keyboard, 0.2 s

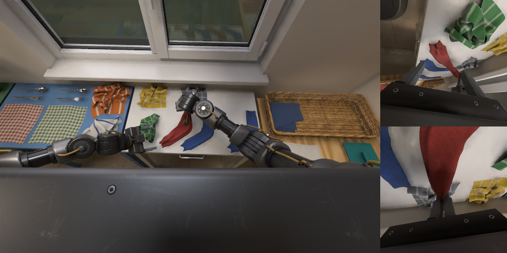R -21 715 464, -8 88 48, -99 0 -16, 6. L -185 694 274, 58 71 40, -22 -33 92, 89. Base. Head 0 64. Camera 1604, 0 90 43, 100 0 0

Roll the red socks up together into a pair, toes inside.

R> r1 x1 L> r1
